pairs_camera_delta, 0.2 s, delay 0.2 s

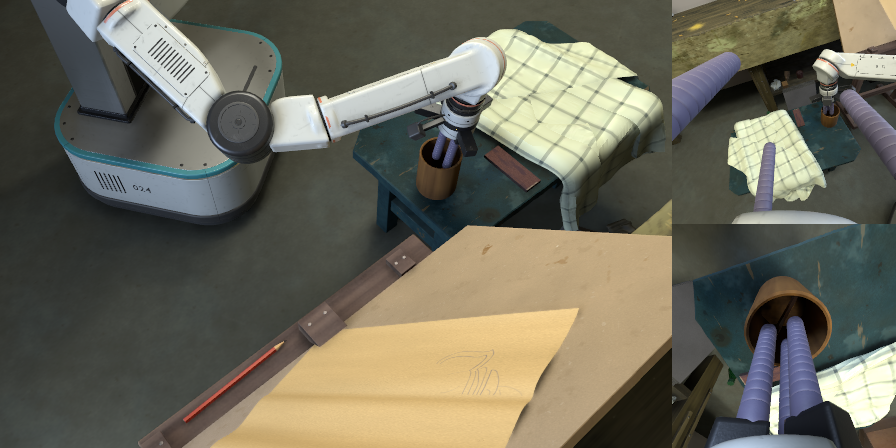R 210 -129 1297, -7 52 85, -94 -32 11, 16. L 198 -614 1125, 48 85 -21, -86 42 -28, 116. Camera 1463, -2 -55 -83

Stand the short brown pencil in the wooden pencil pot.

R: position x=+1 y=+14 z=+21 rotation rx=+0.0 ry=+0.3 rz=-0.1 grip=-1 | L: position x=+0 y=+0 z=+0 rotation rx=+0.0 ry=+0.1 rz=+0.0
